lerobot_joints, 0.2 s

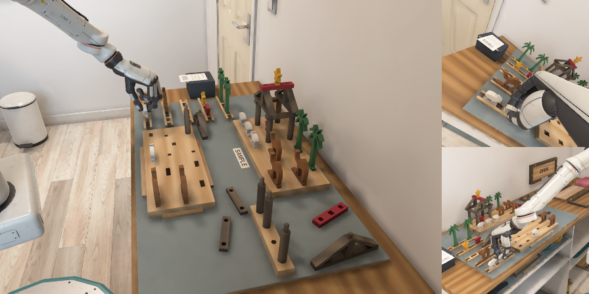R joints -43 27 105 -65 47 85, 583 343 66, 0 0 -100, 96 -27 0, 10, tips 22 49 177, 34 80 178, 9 81 178, -14 57 94, -30 55 84. Torso joints 501. Base. Camera 280 -807 630, 40 74 -54, 88 -48 -1
{"j1.pos": -42.7, "j2.pos": 26.6, "j3.pos": 104.6, "j4.pos": -64.6, "j5.pos": 46.9, "j6.pos": 85.0, "grip.pos": 7, "thumb_x.pos": 21.6, "thumb_y.pos": 49.0, "thumb_z.pos": 177.2, "index_x.pos": 34.1, "index_y.pos": 80.0, "index_z.pos": 178.4, "middle_x.pos": 8.9, "middle_y.pos": 80.6, "middle_z.pos": 178.2, "ring_x.pos": -13.8, "ring_y.pos": 57.1, "ring_z.pos": 93.7, "little_x.pos": -30.0, "little_y.pos": 55.5, "little_z.pos": 84.4, "t1.pos": 500.8, "forward.pos": 0.0, "left.pos": 0.0, "turn_left.pos": 0.0}

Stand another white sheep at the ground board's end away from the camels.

{"j1.pos": -42.2, "j2.pos": 23.6, "j3.pos": 105.5, "j4.pos": -63.1, "j5.pos": 48.0, "j6.pos": 81.8, "grip.pos": 0, "thumb_x.pos": 22.6, "thumb_y.pos": 62.9, "thumb_z.pos": 173.2, "index_x.pos": 32.6, "index_y.pos": 74.5, "index_z.pos": 176.4, "middle_x.pos": 8.9, "middle_y.pos": 78.4, "middle_z.pos": 176.1, "ring_x.pos": -13.8, "ring_y.pos": 57.6, "ring_z.pos": 90.2, "little_x.pos": -29.5, "little_y.pos": 56.0, "little_z.pos": 80.9, "t1.pos": 500.9, "forward.pos": 0.0, "left.pos": 0.0, "turn_left.pos": 0.0}
